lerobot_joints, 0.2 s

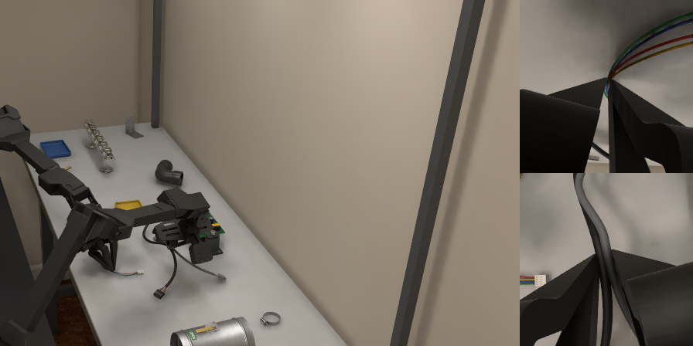R joints 27 40 63 31 73 100, 509 -131 61, -12 50 -86, 99 16 -5, 10. L joints 65 49 53 -8 49 17, 358 -118 23, 31 -40 -86, 79 62 -1, 3. Camera -36 -1587 1060, 42 79 -44, 90 -43 9
{"right_j1.pos": 26.6, "right_j2.pos": 39.9, "right_j3.pos": 62.6, "right_j4.pos": 31.5, "right_j5.pos": 72.9, "right_j6.pos": 100.0, "right_grip.pos": 16, "left_j1.pos": 65.0, "left_j2.pos": 49.0, "left_j3.pos": 53.0, "left_j4.pos": -8.4, "left_j5.pos": 48.8, "left_j6.pos": 17.2, "left_grip.pos": 5}

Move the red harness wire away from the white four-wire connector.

{"right_j1.pos": 26.6, "right_j2.pos": 39.9, "right_j3.pos": 62.6, "right_j4.pos": 31.5, "right_j5.pos": 72.9, "right_j6.pos": 100.0, "right_grip.pos": 1, "left_j1.pos": 64.8, "left_j2.pos": 47.3, "left_j3.pos": 56.2, "left_j4.pos": -7.5, "left_j5.pos": 47.5, "left_j6.pos": 15.7, "left_grip.pos": 5}
